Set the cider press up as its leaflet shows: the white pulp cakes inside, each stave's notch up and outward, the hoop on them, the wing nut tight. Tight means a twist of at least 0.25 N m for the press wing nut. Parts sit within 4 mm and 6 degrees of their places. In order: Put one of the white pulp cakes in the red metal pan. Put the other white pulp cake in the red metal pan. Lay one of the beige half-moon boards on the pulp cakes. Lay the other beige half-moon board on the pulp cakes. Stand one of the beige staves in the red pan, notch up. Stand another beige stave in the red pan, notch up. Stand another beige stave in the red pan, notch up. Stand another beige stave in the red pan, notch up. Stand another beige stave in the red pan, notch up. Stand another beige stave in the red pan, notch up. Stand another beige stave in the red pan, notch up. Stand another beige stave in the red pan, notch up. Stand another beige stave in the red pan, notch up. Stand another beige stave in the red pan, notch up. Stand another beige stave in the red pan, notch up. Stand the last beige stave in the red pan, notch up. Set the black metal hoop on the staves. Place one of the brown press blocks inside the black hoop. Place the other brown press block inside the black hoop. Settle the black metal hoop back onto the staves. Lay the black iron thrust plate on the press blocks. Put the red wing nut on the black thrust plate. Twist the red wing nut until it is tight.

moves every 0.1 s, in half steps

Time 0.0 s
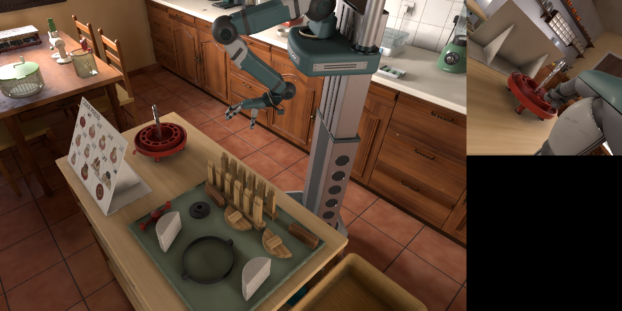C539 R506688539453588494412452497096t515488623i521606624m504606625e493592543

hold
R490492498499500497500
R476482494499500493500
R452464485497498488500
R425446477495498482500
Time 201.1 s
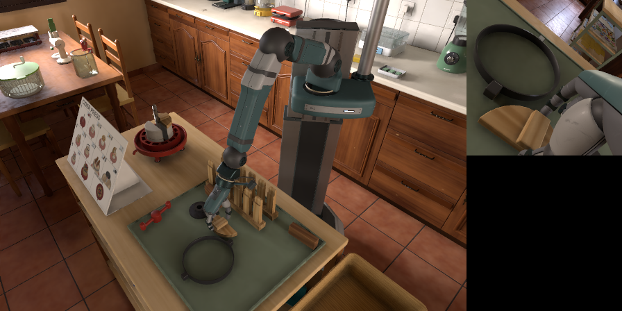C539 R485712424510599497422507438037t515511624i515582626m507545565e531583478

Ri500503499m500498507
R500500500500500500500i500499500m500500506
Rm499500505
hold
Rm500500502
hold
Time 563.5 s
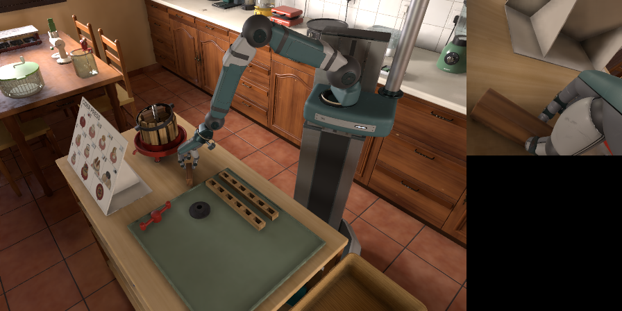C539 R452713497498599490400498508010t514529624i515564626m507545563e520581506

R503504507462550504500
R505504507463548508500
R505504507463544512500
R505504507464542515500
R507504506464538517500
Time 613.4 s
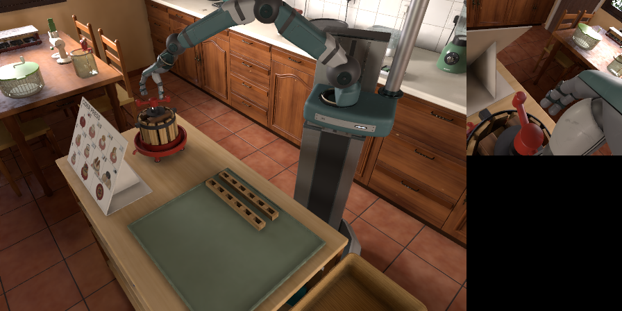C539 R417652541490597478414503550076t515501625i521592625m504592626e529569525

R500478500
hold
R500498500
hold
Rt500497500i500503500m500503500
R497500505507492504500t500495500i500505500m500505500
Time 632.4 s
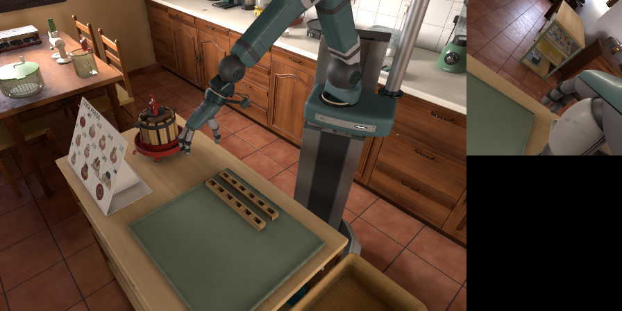C539 R476641438499600500414499450085t515497624i522597625m504597625e564543493

R525498481
hold
hold
R500500498500500500500
hold
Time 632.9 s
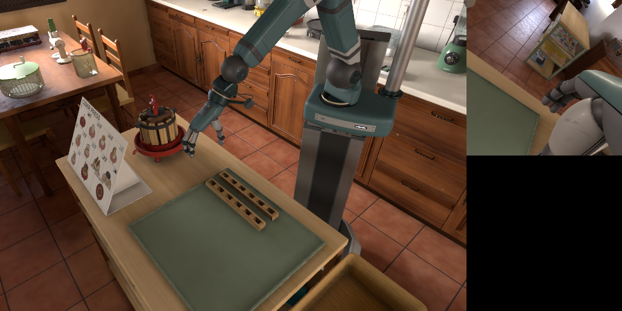C539 R478641436500600500414500448085t515497624i522597625m504597625e565542493

hold
hold
hold
hold
hold
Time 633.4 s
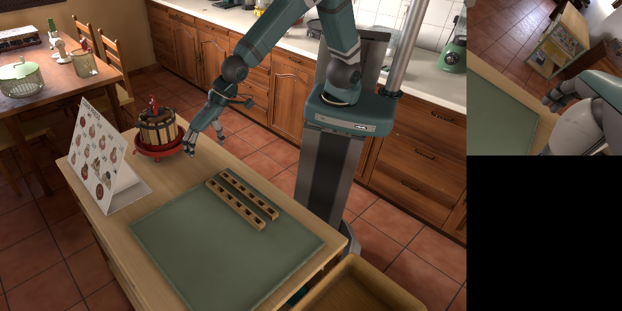C539 R478641436500600500414500448085t515497624i522597625m504597625e565542493

done
